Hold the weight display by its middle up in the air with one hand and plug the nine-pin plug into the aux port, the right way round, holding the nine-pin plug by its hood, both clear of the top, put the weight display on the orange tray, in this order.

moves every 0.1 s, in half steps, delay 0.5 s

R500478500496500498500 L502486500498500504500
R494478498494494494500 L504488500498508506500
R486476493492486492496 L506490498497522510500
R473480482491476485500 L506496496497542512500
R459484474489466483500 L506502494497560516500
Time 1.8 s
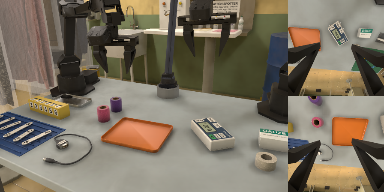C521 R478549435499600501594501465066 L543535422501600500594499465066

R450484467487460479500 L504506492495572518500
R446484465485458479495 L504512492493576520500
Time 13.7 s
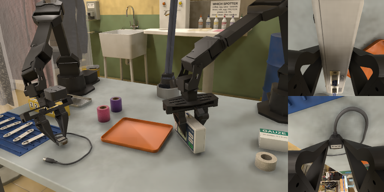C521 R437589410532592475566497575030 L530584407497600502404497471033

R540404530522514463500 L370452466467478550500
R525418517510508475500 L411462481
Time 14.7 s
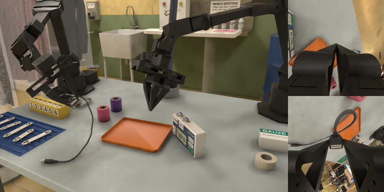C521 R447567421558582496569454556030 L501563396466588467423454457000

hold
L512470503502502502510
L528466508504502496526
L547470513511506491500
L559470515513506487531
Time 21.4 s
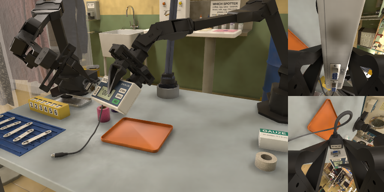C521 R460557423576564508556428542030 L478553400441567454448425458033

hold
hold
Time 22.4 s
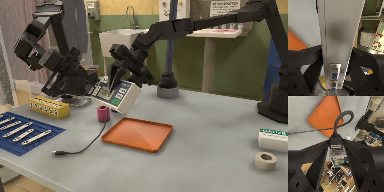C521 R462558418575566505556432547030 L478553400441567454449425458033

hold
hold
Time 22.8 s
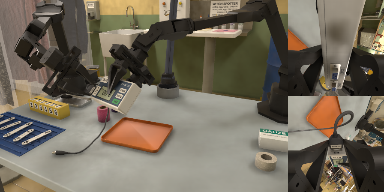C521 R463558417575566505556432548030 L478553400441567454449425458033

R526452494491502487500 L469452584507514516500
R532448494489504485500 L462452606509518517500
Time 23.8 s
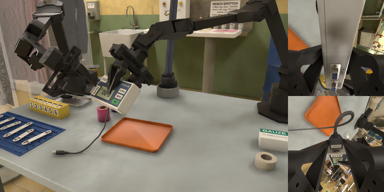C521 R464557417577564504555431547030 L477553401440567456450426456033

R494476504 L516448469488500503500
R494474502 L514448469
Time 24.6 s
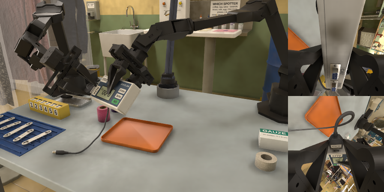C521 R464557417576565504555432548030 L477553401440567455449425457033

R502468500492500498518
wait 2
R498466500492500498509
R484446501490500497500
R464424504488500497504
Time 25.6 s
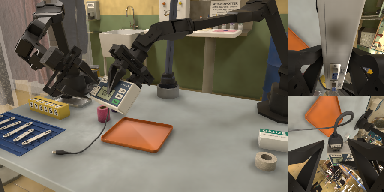C521 R464557417576565504555432548049 L478554401441567455449426457033

R375418609498532498500 L514526533514456495500
R383428619500536498500 L522544543517442491500
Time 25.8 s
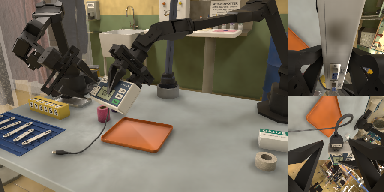C521 R460555418576565505555431547053 L478554401441567455449426457033

R405442615498534498500 L529546546513432491500
R430454600498528498500 L537538546506428492500
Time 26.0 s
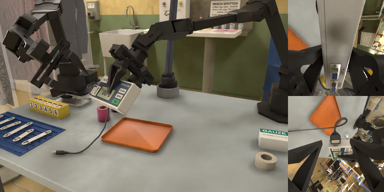C521 R452550420577564502557431545058 L478554401441567455449426457033

R458464572496518500500 L541528544498426498500
R479472543496510500500 L544524543490426501500
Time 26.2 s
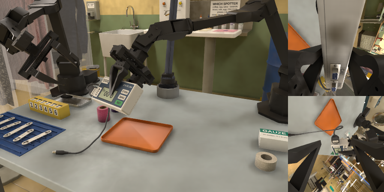C521 R444546425577564498559430541063 L479555402445569453451428451033

L538538536486438503500
L530556528486454503500
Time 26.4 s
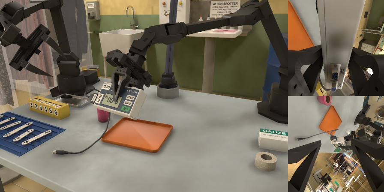C521 R435543434577564492562430534063 L481562405456574449458433439033

L515560517490474503500
L506550506
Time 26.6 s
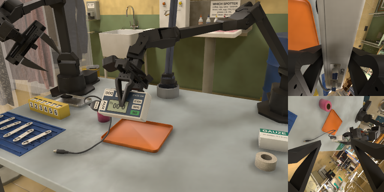C521 R429541441576564487564429528063 L485567409470577444469437429033

L500528500
hold
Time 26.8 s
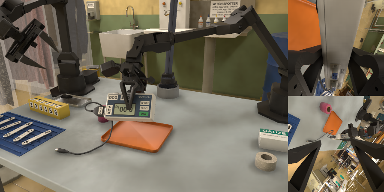C521 R428540444576564485565429527063 L489572413486576436486435425033

L494492500
hold
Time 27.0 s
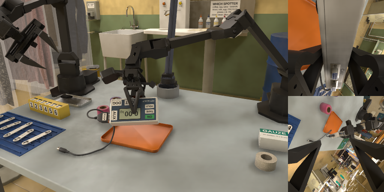C521 R427540444576564485565429526063 L491577415491574434493433426033

hold
hold
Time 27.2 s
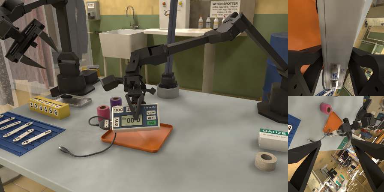C521 R427540444576564485565429526063 L492583415494574433495433426033

L494484500
L494494498500502506500
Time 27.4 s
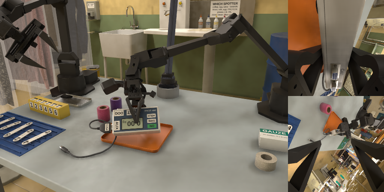C521 R427540444576564485565429526063 L492584415494574433495432426033

L494502496502500506500
L494508494
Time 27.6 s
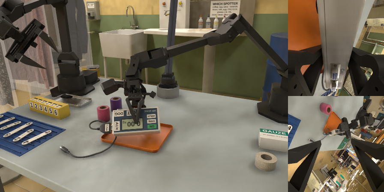C521 R427540444576564485565429526063 L492584415494574433495432426033

L494506492500500504500
L496506492
L496502494
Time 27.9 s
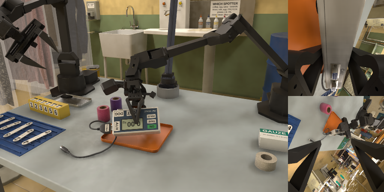C521 R427540444576564485565429526063 L492584415494574433495432426033

hold
L498500494
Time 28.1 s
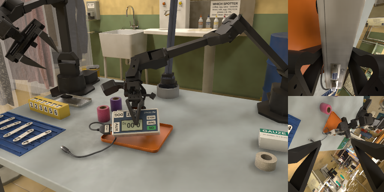C521 R427540444576564485565429526063 L491586415493574433495433426033

hold
hold
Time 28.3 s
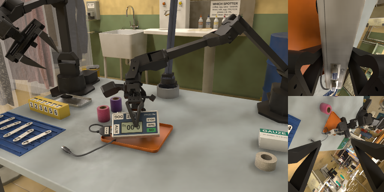C521 R427540444576564485565429526063 L491587415493574433496433426033

L500476498500500504510
L500456502502500506500
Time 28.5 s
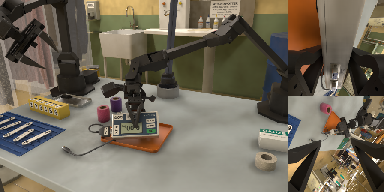C521 R427540444576564485565429526063 L491587415492574433496433426033

L496446508502500508500
L491438514501500510510
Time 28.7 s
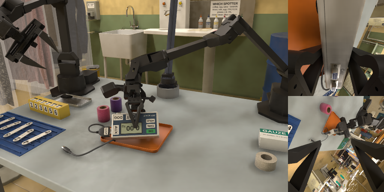C521 R427540444576564485565429526063 L491588415492574433496433426033

L493436522
L492438530499500510512
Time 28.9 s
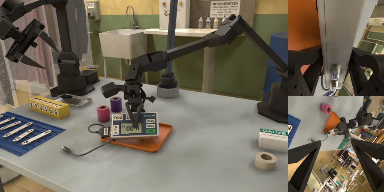C521 R427540444576564485565429526063 L491588415492574433496433426035

L494438534
L496440538501500512504
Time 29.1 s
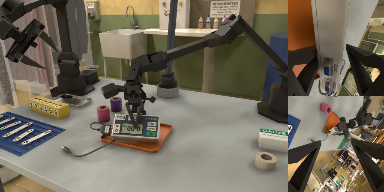C521 R427540444576564485565429526063 L491588415493575434496434425043

L498450542501500510500
L501462546500500508500
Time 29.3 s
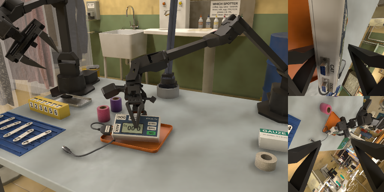C521 R427540444576564485565429526063 L492588416494575434495434425053

L501474546500500506500
L501480544500500504500
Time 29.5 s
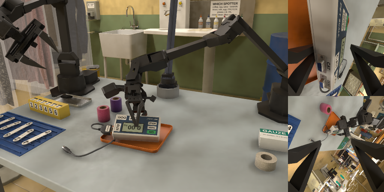C521 R427540444576564486565429526063 L492588418494575434495434425064

L496460542501500510500
L492432542503500514500
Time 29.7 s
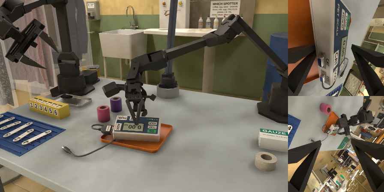C521 R427540444576564486565429526063 L492589421494575434495434425066

L496394540
L506354534
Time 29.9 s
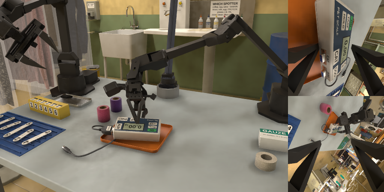C521 R427540444576564486565429526063 L493590424495575435495434425066

L529322516501500512500
L550310493
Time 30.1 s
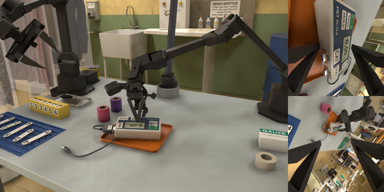C521 R427540444576564486565429526063 L493590428495576435495434425066

L561324478499500510500
L558350471
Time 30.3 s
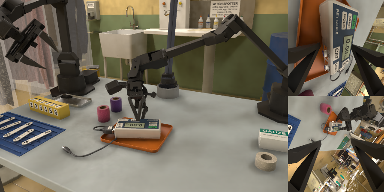C521 R427540444576564486565429526063 L493589431495576435495435424066

L541388476
hold
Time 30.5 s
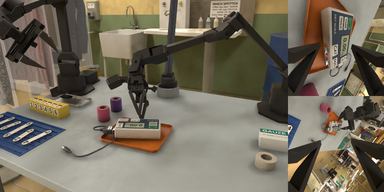C521 R427540444576564486565429526063 L494583432495576435495435424066

hold
hold
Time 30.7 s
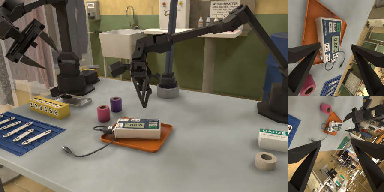C521 R427540444576564486565429526063 L498572432494576435495435424066

hold
hold
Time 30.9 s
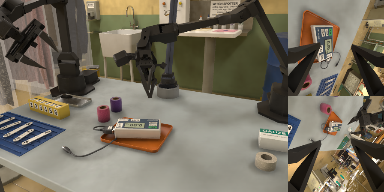C521 R427540444576564486565429526063 L503563430494576435495435424066

hold
hold
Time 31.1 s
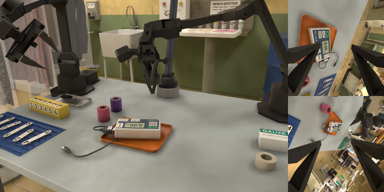C521 R427540444576564486565429526063 L504561430494576435495435424066

hold
hold
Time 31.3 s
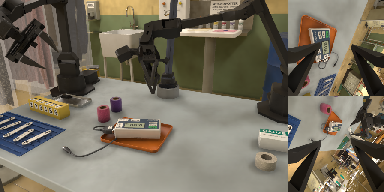C521 R427540444576564486565429526063 L504561430494576435495435424066

hold
hold
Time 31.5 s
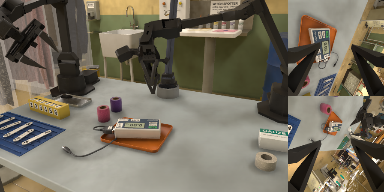C521 R427540444576564486565429526063 L504561430494576435495435424066

hold
hold
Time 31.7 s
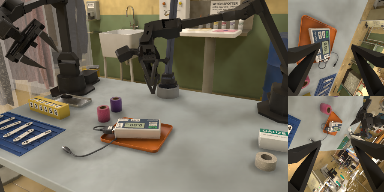C521 R427540444576564486565429526063 L504561430494576435495435424066

hold
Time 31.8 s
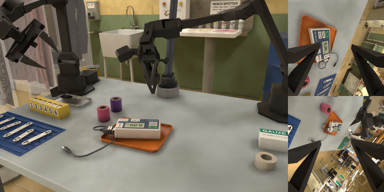C521 R427540444576564486565429526063 L504561430494576435495435424066

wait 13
L504454496
done
